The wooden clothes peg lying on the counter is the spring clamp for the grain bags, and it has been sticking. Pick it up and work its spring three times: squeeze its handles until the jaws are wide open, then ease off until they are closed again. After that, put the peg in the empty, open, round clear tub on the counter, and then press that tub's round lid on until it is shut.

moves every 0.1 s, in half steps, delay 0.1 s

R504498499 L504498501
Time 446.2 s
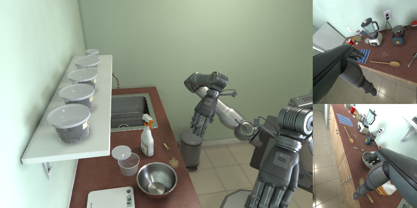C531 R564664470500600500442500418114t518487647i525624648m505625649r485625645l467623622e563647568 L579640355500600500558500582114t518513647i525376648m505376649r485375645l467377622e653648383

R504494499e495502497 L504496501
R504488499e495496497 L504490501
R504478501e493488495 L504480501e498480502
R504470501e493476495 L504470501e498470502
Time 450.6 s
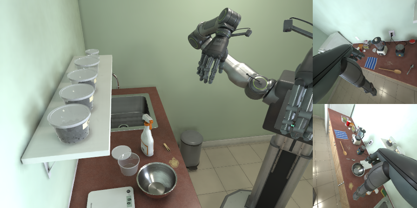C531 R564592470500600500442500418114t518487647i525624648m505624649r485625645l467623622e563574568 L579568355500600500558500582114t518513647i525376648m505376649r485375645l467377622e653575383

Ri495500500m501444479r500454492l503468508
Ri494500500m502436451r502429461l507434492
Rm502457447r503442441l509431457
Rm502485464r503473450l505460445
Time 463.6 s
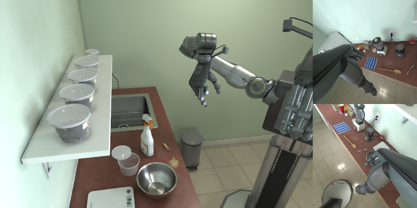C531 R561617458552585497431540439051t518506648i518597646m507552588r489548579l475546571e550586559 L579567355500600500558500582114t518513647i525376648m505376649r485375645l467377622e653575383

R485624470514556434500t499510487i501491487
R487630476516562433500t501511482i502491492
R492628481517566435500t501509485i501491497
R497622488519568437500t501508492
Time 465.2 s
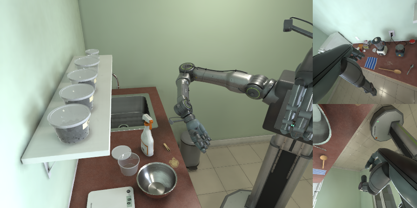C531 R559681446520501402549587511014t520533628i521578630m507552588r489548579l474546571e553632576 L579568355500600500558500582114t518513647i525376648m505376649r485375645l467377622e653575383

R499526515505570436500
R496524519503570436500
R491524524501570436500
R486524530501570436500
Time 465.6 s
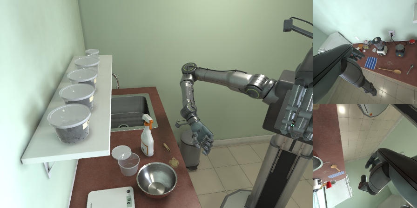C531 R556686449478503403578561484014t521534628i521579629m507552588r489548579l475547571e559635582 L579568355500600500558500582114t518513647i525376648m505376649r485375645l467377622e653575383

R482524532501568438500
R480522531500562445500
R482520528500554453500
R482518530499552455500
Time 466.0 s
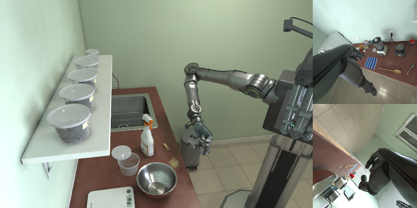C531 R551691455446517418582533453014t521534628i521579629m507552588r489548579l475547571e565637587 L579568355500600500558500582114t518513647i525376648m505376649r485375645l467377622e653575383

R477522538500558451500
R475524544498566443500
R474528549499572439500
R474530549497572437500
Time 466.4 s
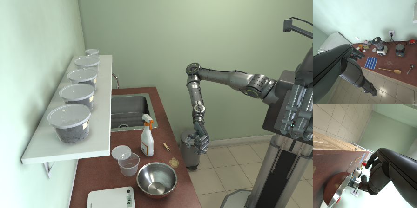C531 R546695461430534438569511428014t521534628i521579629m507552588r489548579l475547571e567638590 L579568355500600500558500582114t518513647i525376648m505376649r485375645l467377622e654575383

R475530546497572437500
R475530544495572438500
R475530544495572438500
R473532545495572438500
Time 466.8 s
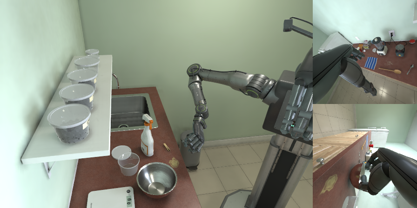C531 R541702471428562468532489406014t521534628i521579629m507552588r489548579l475547571e569640591 L579568355500600500558500582114t518513647i525376648m505376649r485375645l467377622e654575383

R473532545493572438500
R471534547491574440500
R468534552492576442500
R465536559493578446500
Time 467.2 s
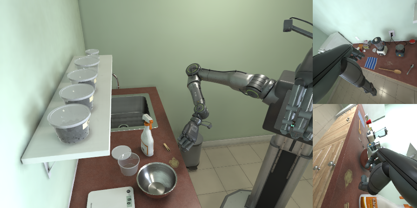C531 R536711481451587495476481405014t521534628i521579629m507552588r489548579l475547571e566638589 L579568355500600500558500582114t518513647i525376648m505376649r485375645l467377622e654575383

R463536565491580451500
R462534570492582453500
R461532574491584457500
R464526571492580463500
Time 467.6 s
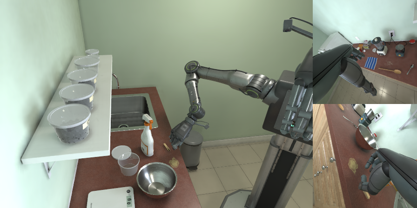C531 R530718493480598507430491429014t521534628i521579629m507552588r489548579l475547571e563631587 L579568355500600500558500582114t518513647i525376648m505376649r485375645l467377622e654575383

R470520560494568473500
R479510543498548482500
R491502524500526492500
R498498511
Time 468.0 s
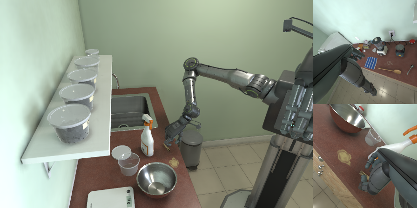C531 R526722501496600508410500456014t521534628i521579629m507552588r489548579l475547571e561626585 L579568355500600500558500582114t518513647i525376648m505376649r485375645l467377622e654575383

hold
hold
hold
hold
R504496501
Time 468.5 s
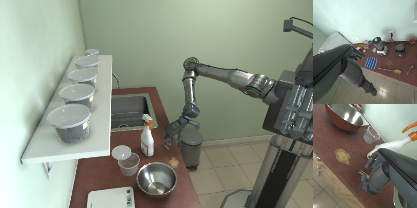C531 R526722502496600508410500456014t521534628i521579629m507552588r489548579l475547571e561627585 L579568355500600500558500582114t518513647i525376648m505376649r485375645l467377622e654575383

R507494503
hold
hold
hold
R492516500
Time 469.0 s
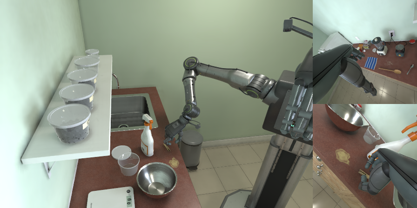C531 R527721502496600508410500456014t521534628i521579629m507552588r489548579l475547571e561626585 L579568355500600500558500582114t518513647i525376648m505376649r485375645l467377622e654575383

R481536498
R475554497498502500500
R475556497
R484548499
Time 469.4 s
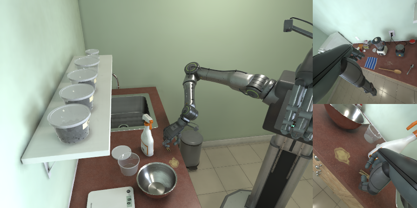C531 R523728501496600508410500457014t521534628i521579629m507552588r489548579l475547571e567644588 L579568355500600500558500582114t518513647i525376648m505376649r485375645l467377622e654575383

R494534499
R502520500
R504512499
hold
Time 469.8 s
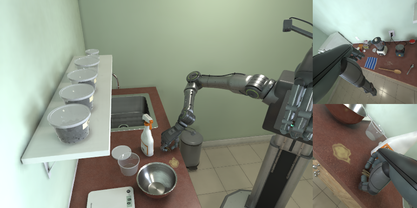C531 R521734501496600508410500457014t521534628i521579629m507552588r489548579l475547571e570654588 L579568355500600500558500582114t518513647i525376648m505376649r485375645l467377622e654575383

hold
hold
hold
hold
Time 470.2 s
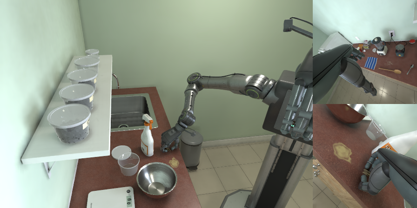C531 R521735501496600508410500457014t521534628i521579629m507552588r489548579l475547571e571655588 L579568355500600500558500582114t518513647i525376648m505376649r485375645l467377622e654575383

Rt500502500i500498500
Rt500505499i500495500
Rt500504500
Rt500503500i500495500
Ri501495500
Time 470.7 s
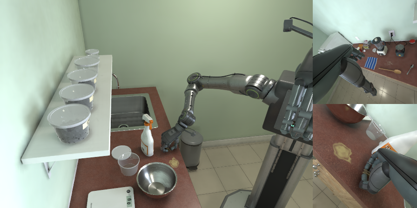C531 R521735501496600508410500457007t521538628i521574630m507552588r489548579l475547571e571655588 L579568355500600500558500582114t518513647i525376648m505376649r485375645l467377622e654575383

Rt500501500i501495500
Rt500502500i501495500
Rt500503500i500495500
Rt500504500i500495500
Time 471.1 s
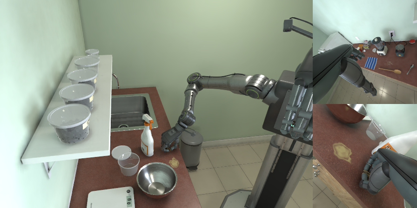C531 R521735501496600508410500457003t521540628i522569630m507552588r489548579l475547571e571655588 L579568355500600500558500582114t518513647i525376648m505376649r485375645l467377622e654575383

Rt500500499i500499499
Rt500501498i500499498m500500498r500500498l500500498
Rm500500497r500500496l500500497
Rt500503499i500497499m500500496
Ri500497500m500500497r499501497l501501498
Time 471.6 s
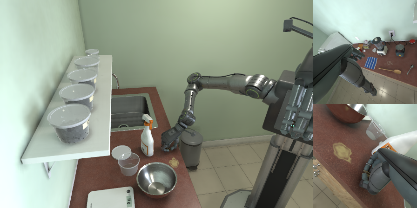C531 R521735501496600508410500457002t521540627i522567629m508552586r489548577l474547569e571655588 L579568355500600500558500582114t518513647i525376648m505376649r485375645l467377622e654575383

hold
hold
R502488502
R502480502
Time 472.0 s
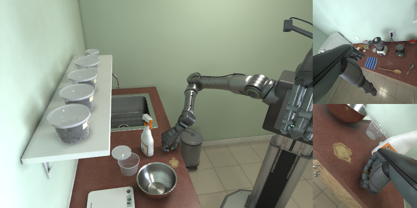C531 R521735501496600508410500457001t520540628i522567630m508552584r488549574l475548567e571654588 L579568355500600500558500582114t518513647i525376648m505376649r485375645l467377622e654575383

R502472502
R504470499
R504464499
R504460499
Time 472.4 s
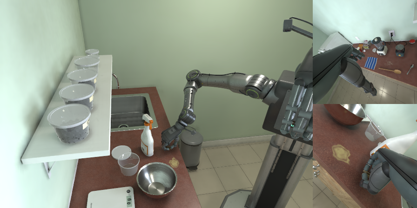C531 R521731501496600507410500457001t520540628i522567630m508552584r488549574l475548567e567646588 L579568355500600500558500582114t518513647i525376648m505376649r485375645l467377622e654575383

R502456502
R502460502
R502470502
hold
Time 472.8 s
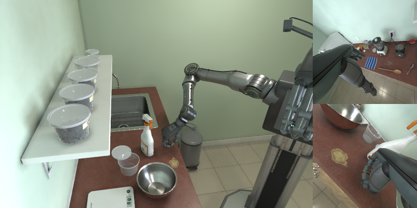C531 R521724501496600507410499457001t520540628i522567630m508552584r488549574l475548567e562633586 L579568355500600500558500582114t518513647i525376648m505376649r485375645l467377622e654575383

hold
hold
Rt501504499i501496498m500500499l500500499
Rt501510496i502490494m500500498r500500499
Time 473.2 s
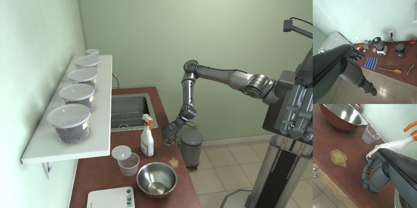C531 R521723501496600508410500457001t520540628i522567630m508552584r488549574l475548567e562631585 L579568355500600500558500582114t518513647i525376648m505376649r485375645l467377622e654575383

Rt502517492i503485490m500500497r500500497l500500498
Rt503519490i504483488m500500496l501501497
Ri503485490m500500496r500501497
Rt502515493m500500496r500501497l500501497
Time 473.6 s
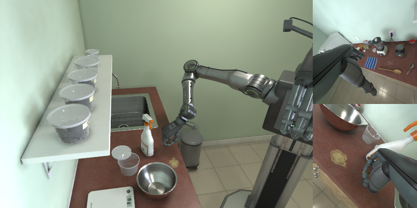C531 R521723501496600508410500457000t521544627i523564629m508552580r488549572l474548565e562631585 L579568355500600500558500582114t518513647i525376648m505376649r485375645l467377622e654575383

Rt502511495i502488494m500500497r500501497
Rt502507497i502492496m500501497r500501497l500501497
Rr500501497
Rm500502499r500501498
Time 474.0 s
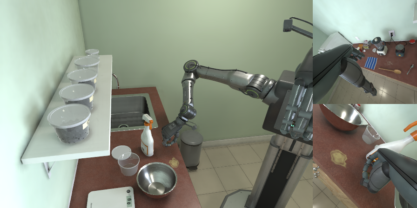C531 R521723501496600508410500457000t521544627i525563629m508552575r488550567l474549561e562631585 L579568355500600500558500582114t518513647i525376648m505376649r485375645l467377622e654575383

hold
hold
hold
Rt501503499i500496498
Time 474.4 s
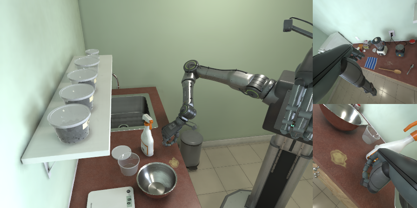C531 R521723501496600508410500457000t521544627i524563629m508554575r488551566l474550560e562631585 L579568355500600500558500582114t518513647i525376648m505376649r485375645l467377622e654575383

Rt499500500i500499500
Rt500499500i500501500
hold
Rt501500499i500500499
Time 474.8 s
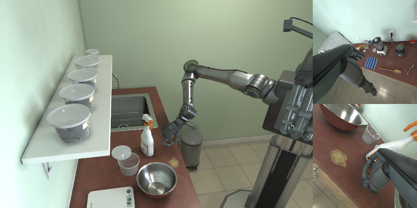C531 R521723501496600508410500457000t520542628i523565631m508554575r488551566l474550560e562631585 L579568355500600500558500582114t518513647i525376648m505376649r485375645l467377622e654575383

hold
Ri500498498
Rt500502499
Rt501503499
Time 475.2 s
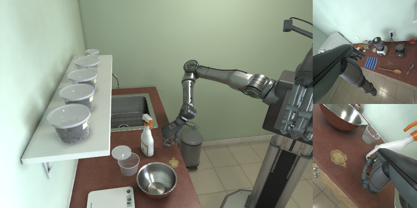C531 R521723501496600508410500457002t520540628i523567630m508554575r488551566l474550560e562631585 L579568355500600500558500582114t518513647i525376648m505376649r485375645l467377622e654575383

Ri501497498
hold
Rt501504499
Rt500504499
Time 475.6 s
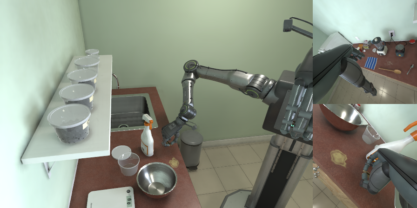C531 R521723501496600508410500457002t521540628i524567630m508554575r488551566l474550560e562631585 L579568355500600500558500582114t518513647i525376648m505376649r485375645l467377622e654575383

Ri500496498
Rt500504498
hold
hold
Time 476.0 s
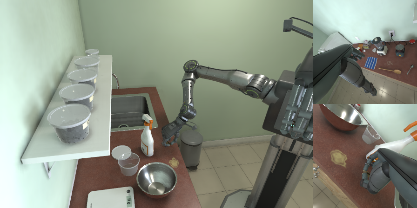C531 R521723501496600508410500457001t520542628i524566629m508554575r488551566l474550560e562631585 L579568355500600500558500582114t518513647i525376648m505376649r485375645l467377622e654575383

hold
hold
Ri500496499
hold
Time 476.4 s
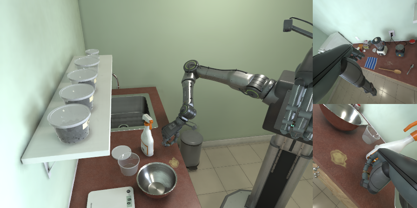C531 R521723501496600508410500457000t520542627i524566629m508554575r488551566l474550560e562631585 L579568355500600500558500582114t518513647i525376648m505376649r485375645l467377622e654575383

Ri500496498
Ri500496498
hold
Rt501503499
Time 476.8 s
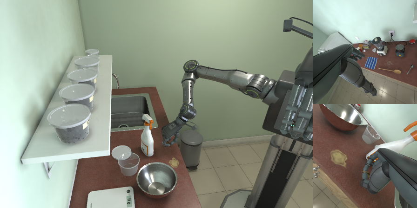C531 R521723501496600508410500457000t520542627i524565630m508554575r488551566l474550560e562631585 L579568355500600500558500582114t518513647i525376648m505376649r485375645l467377622e654575383

Rt501502500i499498499m500498514r500497512l501497510
Rt501501500i499499499m500498513r500497511
Rt500501500i499499500m500499509l501498507
hold
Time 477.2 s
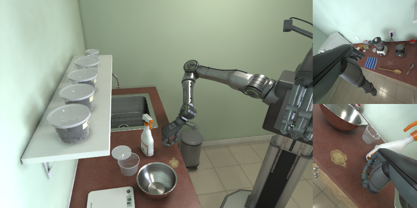C531 R521723501496600508410500457001t521541628i522567630m508552587r488548577l475547570e562631585 L579568355500600500558500582114t518513647i525376648m505376649r485375645l467377622e654575383

hold
hold
Rt500505498i501495497m500500499r500500499
Rt501509496i502491495m500500497r500501497l500501498
